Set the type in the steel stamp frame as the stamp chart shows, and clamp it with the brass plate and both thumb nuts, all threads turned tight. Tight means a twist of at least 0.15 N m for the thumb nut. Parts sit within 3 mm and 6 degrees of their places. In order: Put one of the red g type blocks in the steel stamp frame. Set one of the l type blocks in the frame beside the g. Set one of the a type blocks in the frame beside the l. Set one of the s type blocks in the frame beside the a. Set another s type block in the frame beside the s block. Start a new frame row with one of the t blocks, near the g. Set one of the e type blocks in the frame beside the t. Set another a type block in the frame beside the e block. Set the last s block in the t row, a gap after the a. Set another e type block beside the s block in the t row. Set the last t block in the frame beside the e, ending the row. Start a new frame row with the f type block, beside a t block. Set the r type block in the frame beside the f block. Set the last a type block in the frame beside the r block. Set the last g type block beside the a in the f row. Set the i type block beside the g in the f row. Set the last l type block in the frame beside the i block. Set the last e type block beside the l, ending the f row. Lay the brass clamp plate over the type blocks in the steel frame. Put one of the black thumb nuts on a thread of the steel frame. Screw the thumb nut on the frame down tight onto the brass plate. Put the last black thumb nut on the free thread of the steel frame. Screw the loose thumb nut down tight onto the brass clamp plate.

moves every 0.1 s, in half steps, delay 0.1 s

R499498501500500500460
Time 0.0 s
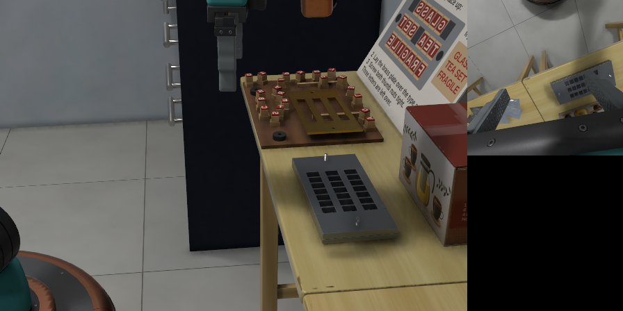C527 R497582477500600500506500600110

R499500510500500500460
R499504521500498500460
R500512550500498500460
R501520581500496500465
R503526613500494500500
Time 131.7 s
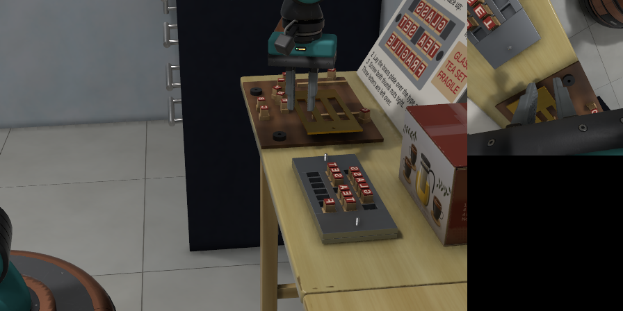C527 R526626550500600499402500522024

R476502670501528501500
R476504670501528499500
R477512660501526499500
R480524641503522500500
R484534604503516500500
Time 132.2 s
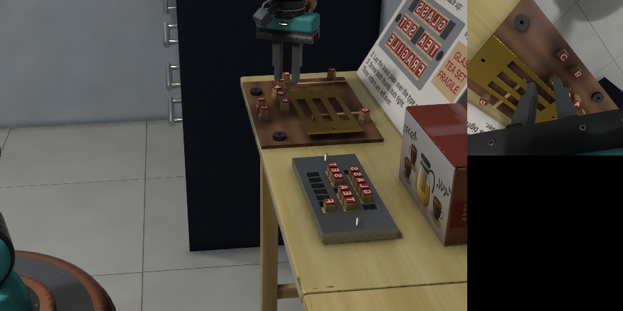C527 R521626584500600499409500540024

R490542563503510500500
R494536530
R497524511
hold
hold
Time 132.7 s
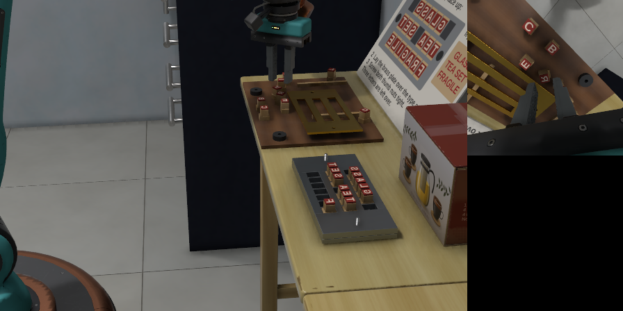C527 R520633598500600500412500547024

R499498499
hold
hold
hold
R498496496
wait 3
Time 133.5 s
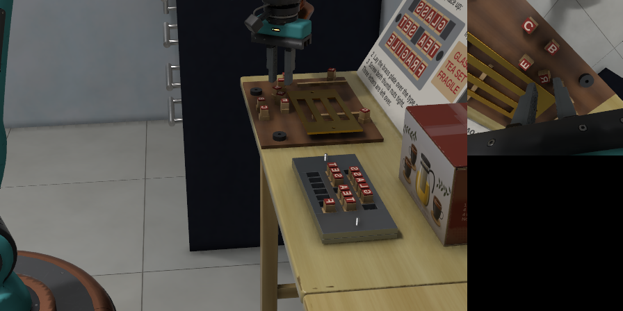C527 R520634598500600500412500547024

hold
R500506497
R500516497
R500528497
R499536499
R497536497
R497532497
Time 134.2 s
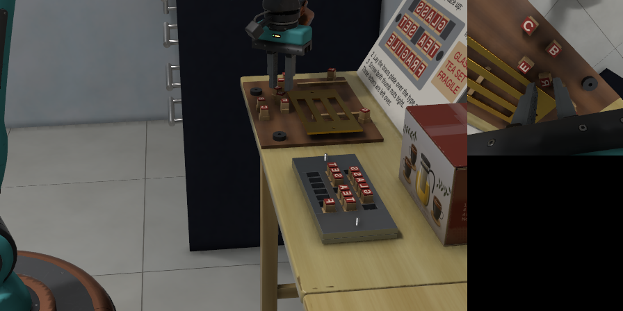C527 R520638597500600500412500547024

hold
R499508499
hold
R499498499500500500476
hold
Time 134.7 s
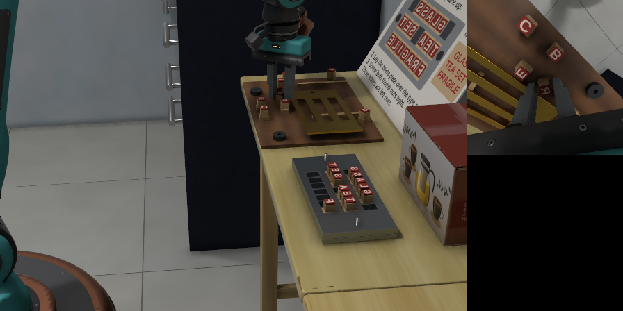C527 R520642597500600500412500547024

hold
hold
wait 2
R499482499
R499464499500502500500
R498440493500504500500
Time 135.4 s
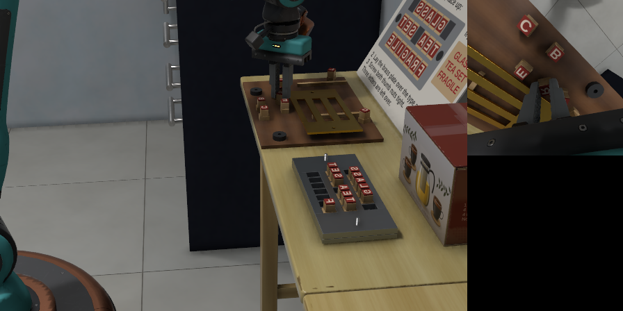C527 R520641597500600500412500547014

R500426483500512500500
R503430456500530500500
R508442425500552500500
R513458391500574500500
R515470365500592500500
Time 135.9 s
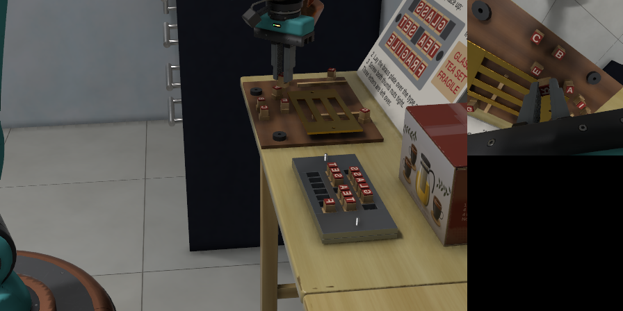C527 R521629590500600500422500563014

R516478352499600499500
R517482345499606499500
R517486343497606500500
R517490343497608500500
R518492344497608500500
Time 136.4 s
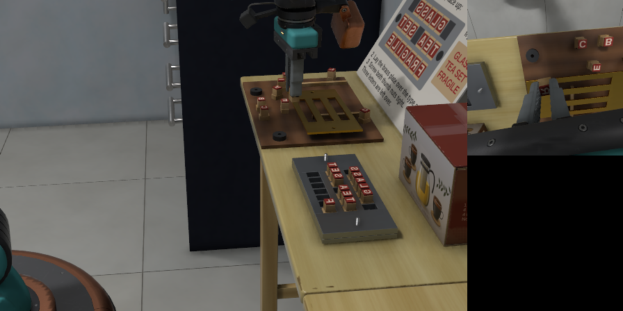C527 R524625561499600501482499598014

R518494344497608500500
R518496344499606499500
R517500343497606500500
R517502343497608500500
R517504343497608500500
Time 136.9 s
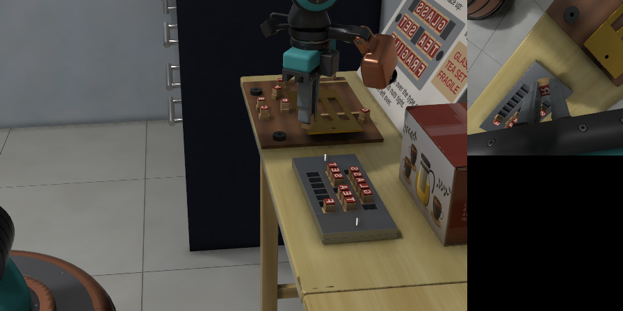C527 R528625529500600501554499584014

R517506345497606500500
R516512350497602500500
R515522368497590500500
R513534394497572500500
R508542430497548500500
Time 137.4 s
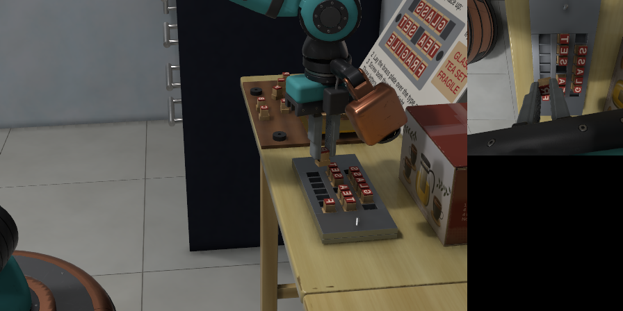C527 R532627500500600501596500529014

R503542462497526500500
R501530484
R500516497
hold
hold
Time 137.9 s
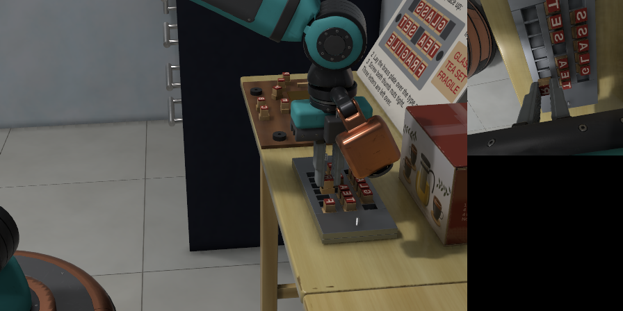C527 R533634493500600500599500513014

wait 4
R499498501
hold
hold
R497506503494500492500
R497516503487500485500
R497522503481502479500
R497524503481502482500
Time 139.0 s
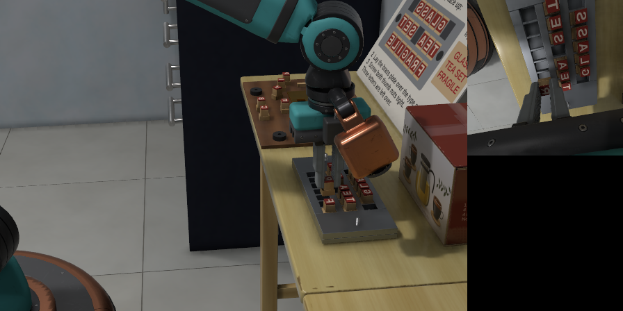C527 R533635494503600497599498513014

R499518501487502488500
R499512501
R496508502
R494504503
R496504502503500503500
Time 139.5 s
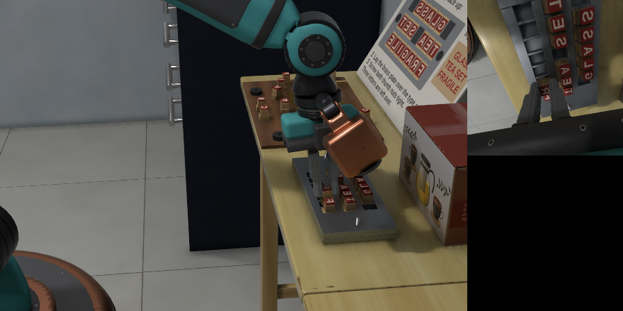C527 R533639494511599488599491512014

R497506500507498507500
R500510500516498515500
R501514499522498521500
R501510499519500518500
hold
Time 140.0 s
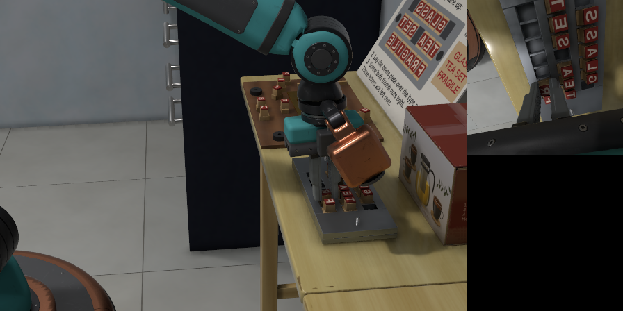C527 R532641494505600495599496513014

hold
hold
hold
R499498501500500500510
R499498501500500500507
hold
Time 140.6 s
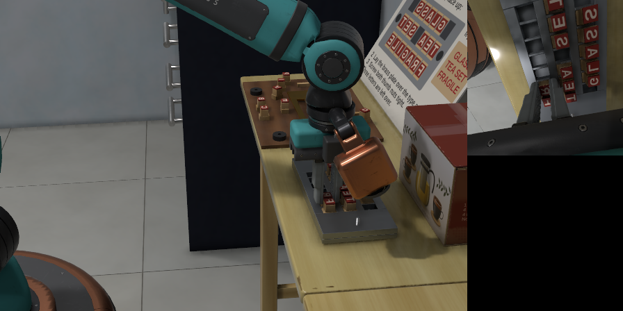C527 R533642494500600500599500513019

hold
R499492499
R499478499
R497460506
R496442518500498500500
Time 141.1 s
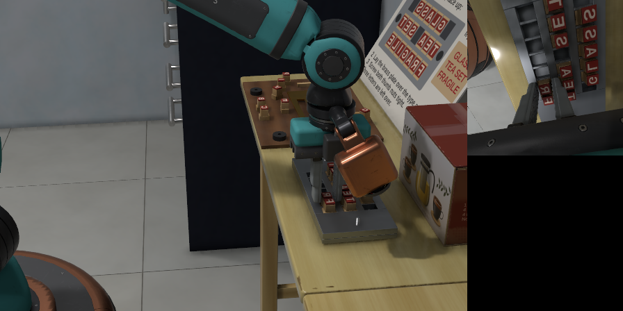C527 R533640494500600500599500513021

R493436548500494500500
R487444584500488500500
R482456618500484500500
R480468641500482500500
R479474653500480500503
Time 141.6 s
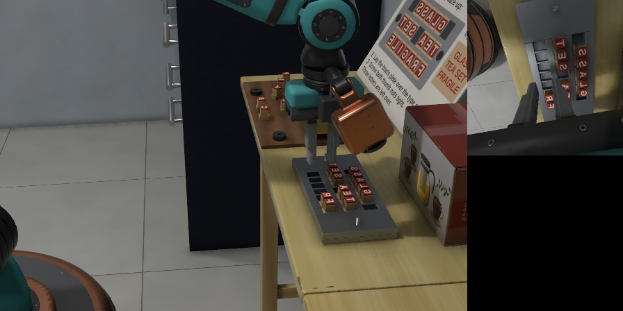C527 R531630508500600500598500519021

R477480658501480499500
R477484660501480499500
R477486660503480500500
R477488660501480501500
R477490660501480501500
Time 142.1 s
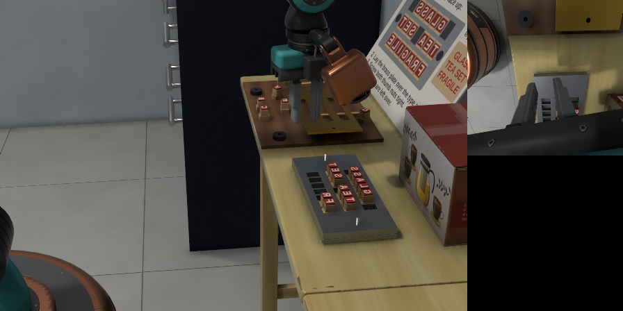C527 R527626539500600499595500532024

R477492660501478501500
R477496660503478500500
R477498660503478500500
R476500662503480500500
R477502660501480499500
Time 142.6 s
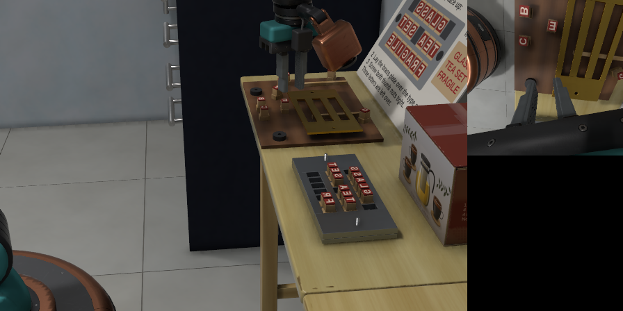C527 R523626572500600499589500546024

R476506659500480500500
R480514646501482501500
R482524624501484501500
R487534589503488500500
R492538553
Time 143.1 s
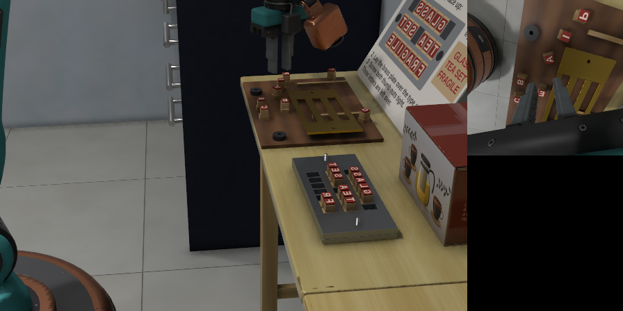C527 R519628601500600499582501557024

R495534526
hold
hold
hold
hold
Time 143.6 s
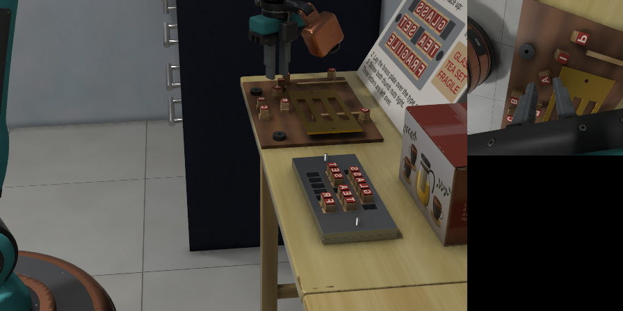C527 R518634606500600500581500559024

R499498499
hold
hold
R498498496
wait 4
R499504499
R499514499
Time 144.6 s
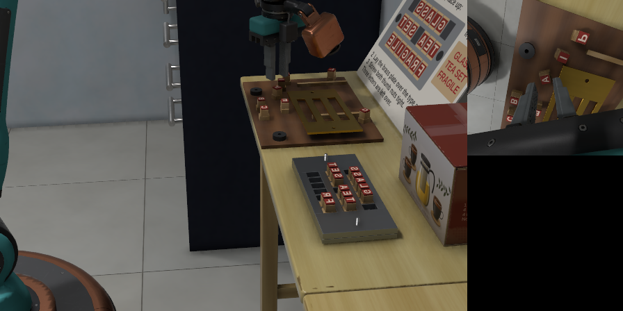C527 R518634606500600500581500559024

R499528499
R499536499500502500500
R499536499
R499530499
R499518499
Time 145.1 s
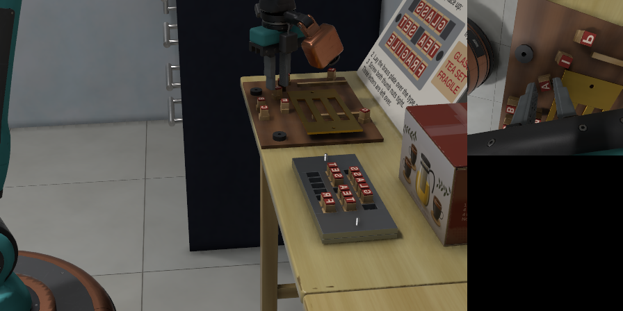C527 R518640606500600500581500558024

hold
hold
R499498499500500500476
hold
hold
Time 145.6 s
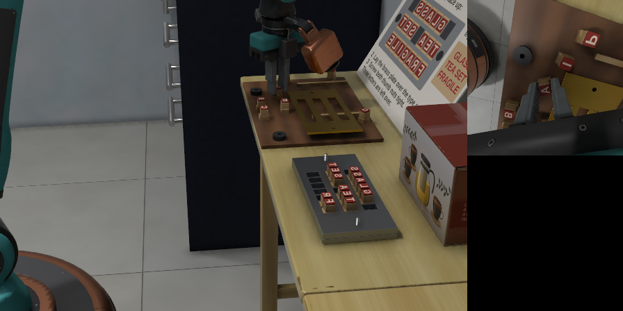C527 R518642606500600500581500558014

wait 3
R499484499
R499466499
R498444493500496500500
R500430486500490500500
R502432463500474500500
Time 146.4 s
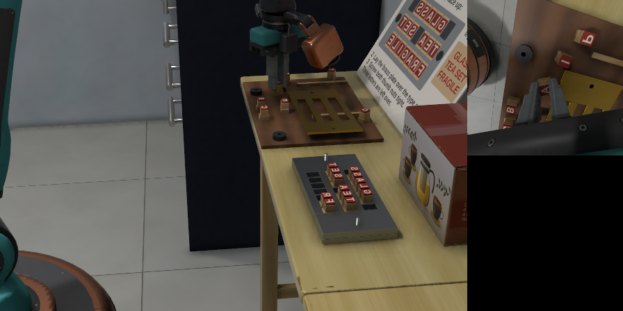C527 R518638606500600500581500558014

R507442438500456500500
R512456403500434500500
R514468378500416500500
R516478361500406500500
R516482355500400500500
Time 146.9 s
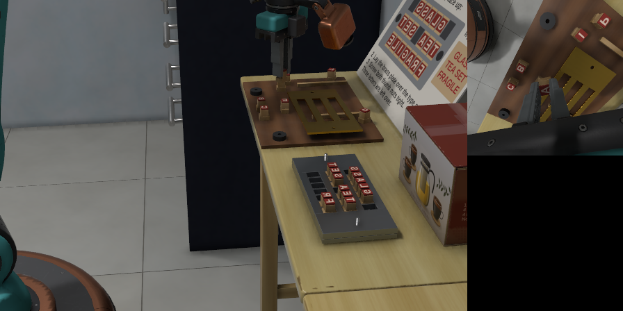C527 R520628592499600500558500582014

R516486355500398500500
R516486355499396499500
R517490354499396499500
R517492354499398499500
R517494354500398500500
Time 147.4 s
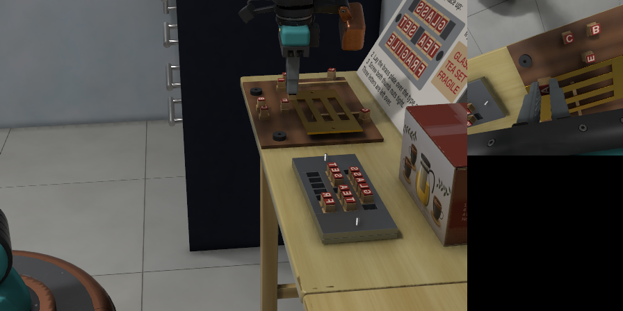C527 R524625564500600500491500600014

R517496354500398500500
R517498354500396500500
R517500354500396500500
R516502355500396500500
R516504355499398499500
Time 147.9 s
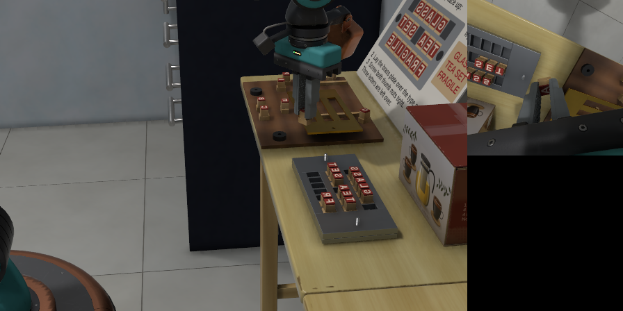C527 R528625534500600501427500569014

R516506355499398499500
R516510361497402500500
R514520381497416500500
R512532406497434500500
R507540440499458501500
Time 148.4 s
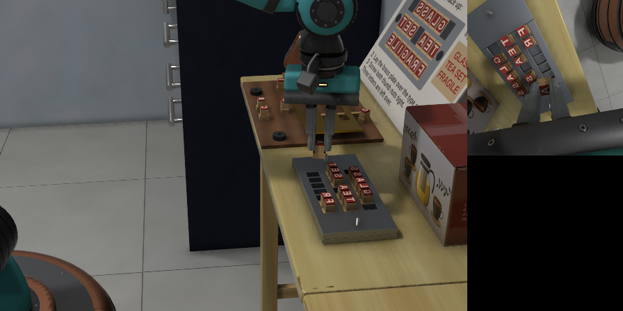C527 R531627506500600501400500507014

R502538469500476500500
R501526487
R498514496
hold
hold
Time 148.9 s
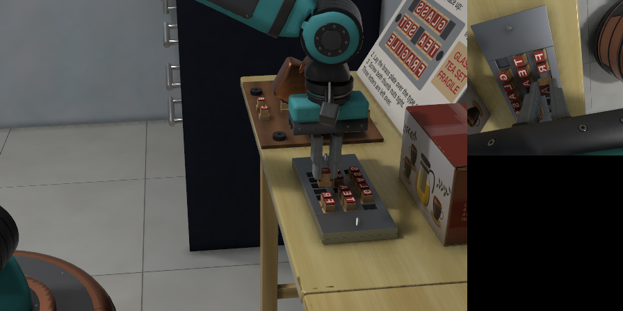C527 R532634498500600500401500487014

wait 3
R499498501
R497498503
hold
hold
R499496501
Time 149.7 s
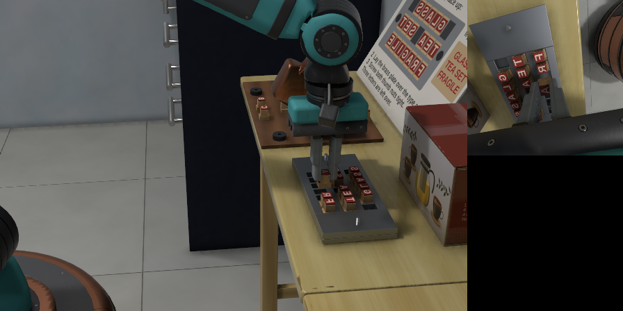C527 R532634498500600500401500487014

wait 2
R499506501491500492500
R499514501484500485500
R497522500480500481500
R497522500481500482500
R497518500487500488500
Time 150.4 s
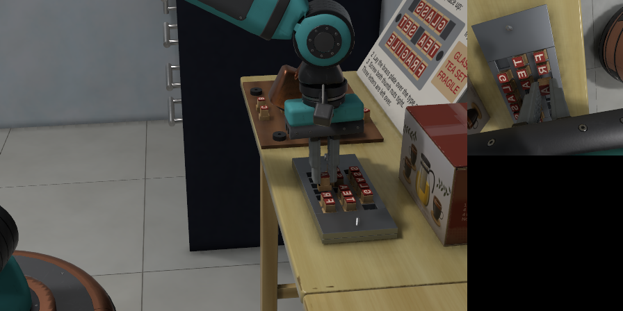C527 R532636499506600494401505487014

R499512501
R497508503
R496504502
R496504502504500504500
R497508500509500508500
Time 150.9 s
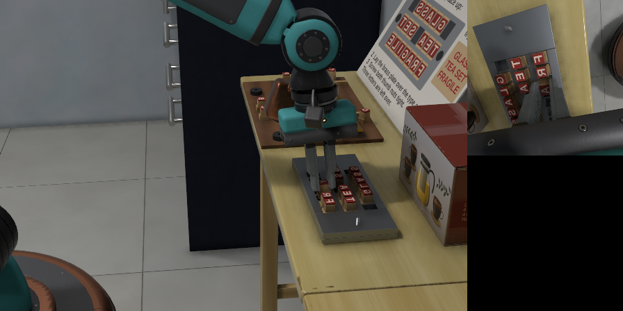C527 R532639499511599488401510487014

R499514499517500517500
R501518499522500521500
R500512500519500518500
hold
hold
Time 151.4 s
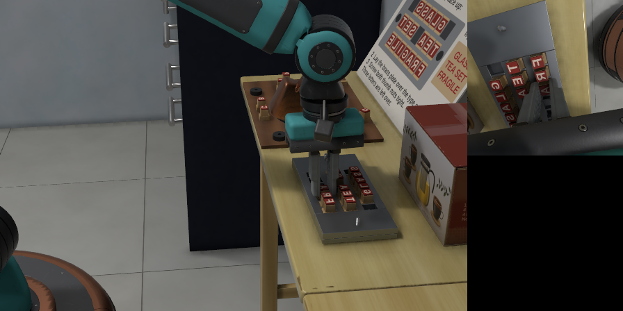C527 R532641498502600498401501487014

R499498501
hold
hold
R499498501501500499510
R499498501501500499507
R499498501
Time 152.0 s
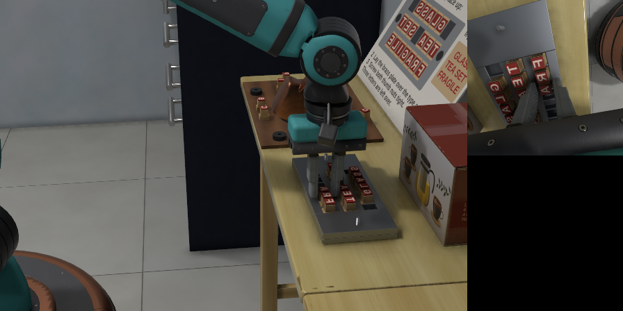C527 R532642498500600500401500487024

hold
R499490501
R497478500
R500460506500498500500
R503442514
R511434538500492500500
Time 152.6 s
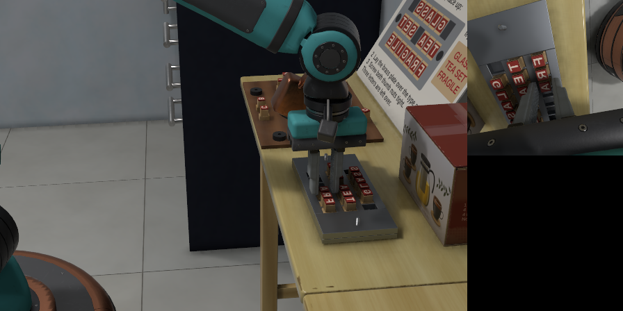C527 R532639499500600500401500487021

R523440569500488500500
R534452601500480500500
R543464626500476500500
R549472640500474500503
R549478646500474500500
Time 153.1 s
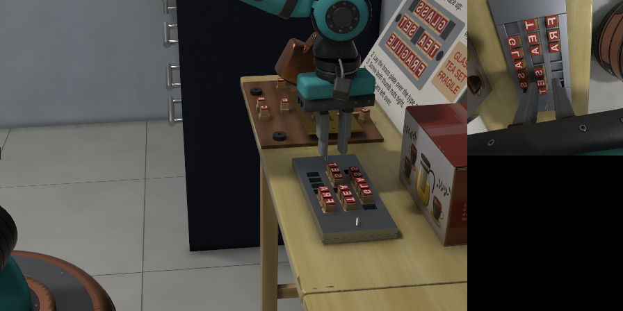C527 R537628513500600500402500478021

R549484649500472500500
R551488650500472500500
R551492650500472500500
R551494650503472500500
R551500647503472500500
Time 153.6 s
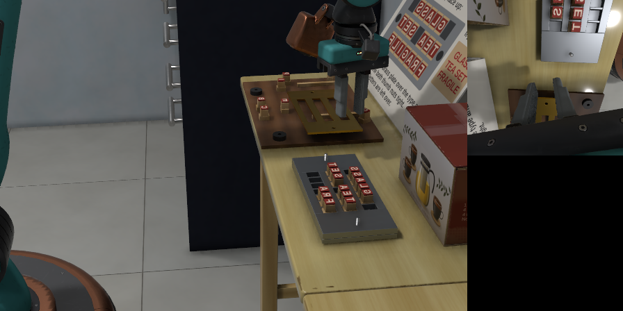C527 R548625542500600499408499460024

R549504643503472500500
R543514629501474499500
R535526605501480499500
R523536574501486499500
R514540541
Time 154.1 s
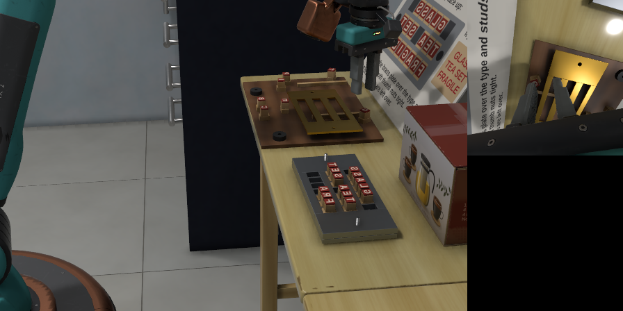C527 R557627570500600499417500444024

R505532518
R502520504
hold
hold
hold
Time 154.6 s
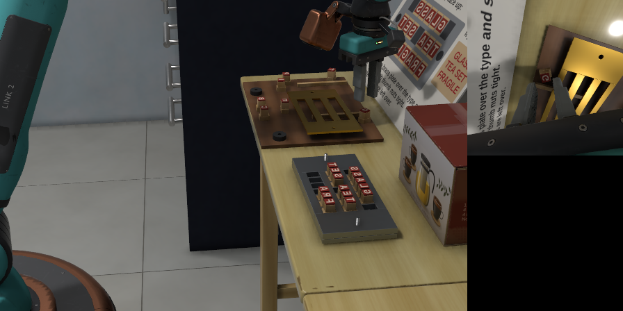C527 R559634576500600500419500441024

hold
hold
hold
R497496497
hold
R498496496
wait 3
R497504497
R497514497
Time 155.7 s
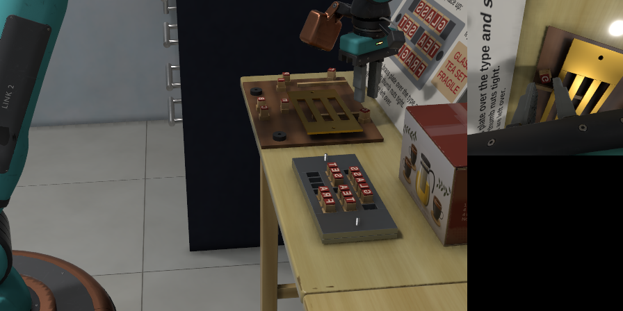C527 R560634575500600500419500441024

R498526496
R500534497
R500534497
R499530499
R499520499
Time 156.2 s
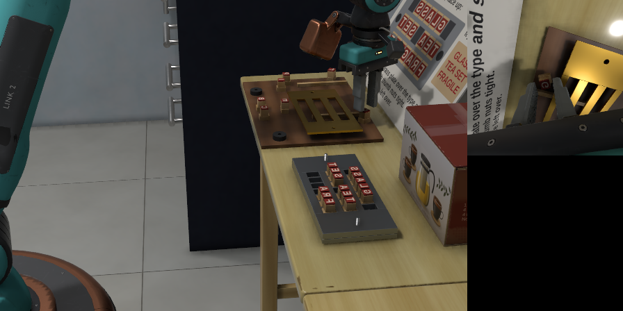C527 R560639575500600500419500441024

hold
hold
R499498499500500500476
hold
hold
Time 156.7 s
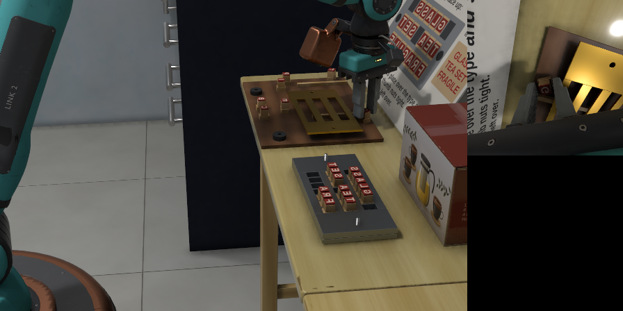C527 R560642575500600500419500441016

hold
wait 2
R499484499
R497468497
R497442494
R493426487500502500500
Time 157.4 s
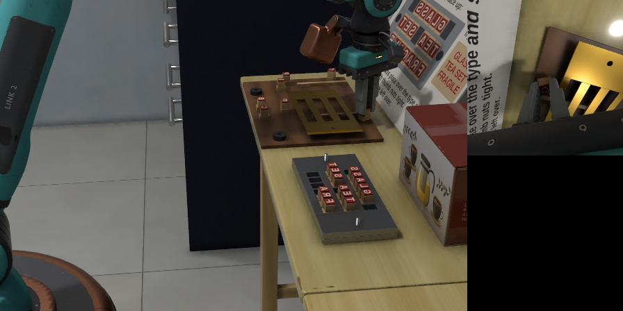C527 R560639575500600500419500441014

R485424464500506500500
R474434437500512500500
R461452402500520500500
R452466380500524500500
R444474361500528500500
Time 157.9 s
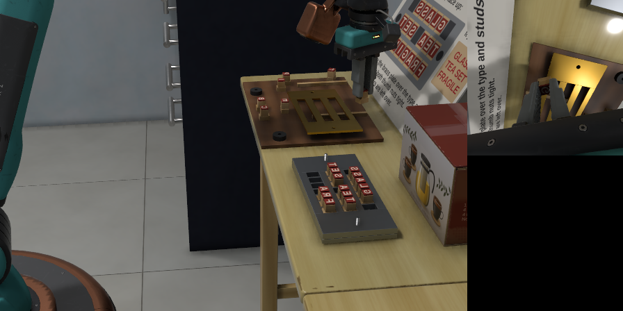C527 R555627564500600500415500447014

R442480354500528500500
R441486353500530500500
R441492353499530501500
R441496353497530500500
R441500353497530500500
